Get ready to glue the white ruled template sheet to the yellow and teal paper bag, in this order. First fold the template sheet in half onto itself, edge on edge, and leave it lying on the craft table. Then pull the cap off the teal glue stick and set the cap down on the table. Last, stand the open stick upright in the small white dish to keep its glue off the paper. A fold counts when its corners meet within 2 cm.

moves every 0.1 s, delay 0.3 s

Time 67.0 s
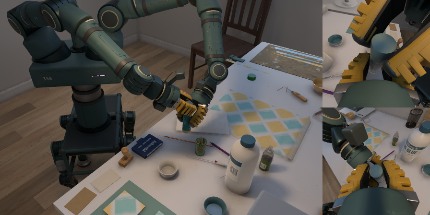C537 R522626426581558514517500401025e421564467 L521641426445553435423500564025e535562522

hold
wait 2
R501498500 L500501499
R501495500 L500503499
R501493501 L500505500
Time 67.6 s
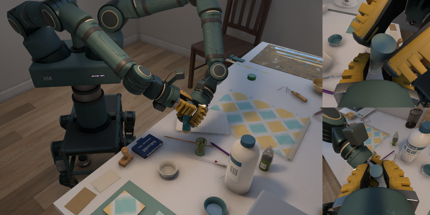C537 R522626426581558514517500401025e421564467 L521641426445553435423500564025e535562522

R500490501 L500507500
R501487501 L500508500
R501485500 L500510500
hold
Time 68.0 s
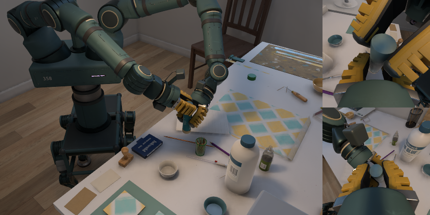C537 R522626426580558514517500401024e421564467 L521642426445552435423500564025e535562522

R500498500
hold
hold
R482499497
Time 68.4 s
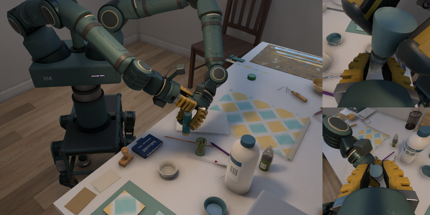C537 R522622426580558514517500402025e421562467 L521644426445553435423500564025e536564521

R465498496500501499500
R459503503500506499500
R467511516500510500500
R482513519500509501500
